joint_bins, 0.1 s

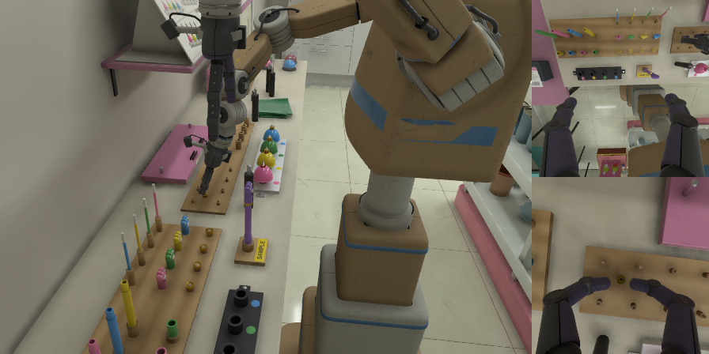R joints 74 6 -113 68 -51 -22 -123, 470 -113 37, 33 3 -95, 8 -100 0, 25, tips 0 -21 130, 0 20 130. L joints 135 30 -107 111 -83 38 -102, 342 227 408, 0 0 -100, 0 -100 0, 126, tips 0 75 146, 0 -74 147. Torso joints 626. Base. Camera 216 854 677, 7 -85 -52, -99 -10 3

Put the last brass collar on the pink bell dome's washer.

126 127 127 125 130 128 126 50 128 128 128 128 128 128 128 128 128 128 128 128 128 255 128 128 128 128 128 128 128 128 128 128
